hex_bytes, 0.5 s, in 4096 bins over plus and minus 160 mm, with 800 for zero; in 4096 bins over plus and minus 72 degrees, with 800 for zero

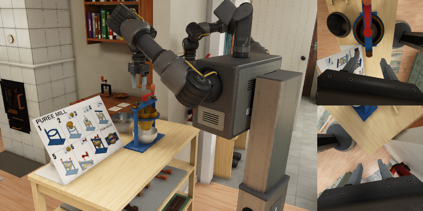R 181 363 1576, 0 100 0, -56 0 83, 44. L -95 347 1331, 0 100 1, 72 1 -69, 61. Base. Camera 680, 0 32 95, 100 -1 0

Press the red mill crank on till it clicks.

80080080080080080099847A95F6918008008005E5800800800
